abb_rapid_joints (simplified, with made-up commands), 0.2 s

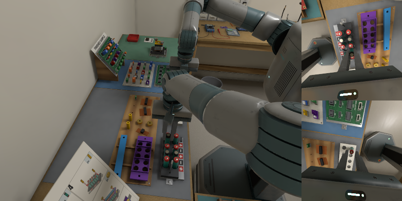R joints 104 26 -106 117 -83 75 -6, 508 -71 88, 0 0 -100, -100 -7 0, 28. L joints 117 45 -125 118 -80 67 -21, 534 245 92, 0 -2 -100, 100 7 0, 17. Torso joints 654. Base. Camera 539 695 669, 11 -74 -67, -98 -17 3
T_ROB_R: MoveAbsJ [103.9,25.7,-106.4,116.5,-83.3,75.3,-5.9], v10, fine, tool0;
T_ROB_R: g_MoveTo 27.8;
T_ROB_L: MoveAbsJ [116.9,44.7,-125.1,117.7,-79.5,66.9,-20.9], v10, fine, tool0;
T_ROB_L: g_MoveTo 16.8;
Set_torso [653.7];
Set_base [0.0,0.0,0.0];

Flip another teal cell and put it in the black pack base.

T_ROB_R: MoveAbsJ [103.2,25.7,-106.9,116.4,-84.3,74.9,-5.9], v20, fine, tool0;
T_ROB_L: MoveAbsJ [116.5,44.2,-125.2,117.5,-79.6,66.9,-20.8], v10, fine, tool0;
T_ROB_L: g_MoveTo 7.8;
Set_base [0.2,0.0,0.0];
